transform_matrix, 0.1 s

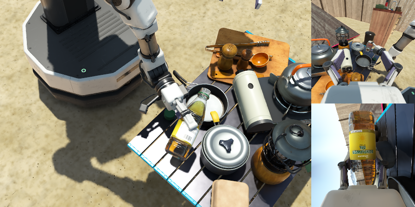R 709 -135 519, 96 -25 -10, -6 16 -99, 57. L 570 186 692, 59 -80 -7, -80 -60 10, 96. Camera 923 -522 1395, -34 36 -87, 69 73 4
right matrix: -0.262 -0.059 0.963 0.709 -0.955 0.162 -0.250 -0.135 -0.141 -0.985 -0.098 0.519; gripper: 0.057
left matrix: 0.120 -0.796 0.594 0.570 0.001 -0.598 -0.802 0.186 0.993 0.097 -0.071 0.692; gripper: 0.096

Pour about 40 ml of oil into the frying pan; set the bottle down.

right matrix: -0.259 -0.037 0.965 0.709 -0.961 0.110 -0.254 -0.136 -0.097 -0.993 -0.064 0.522; gripper: 0.053
left matrix: 0.119 -0.796 0.594 0.569 0.000 -0.598 -0.801 0.186 0.993 0.095 -0.071 0.692
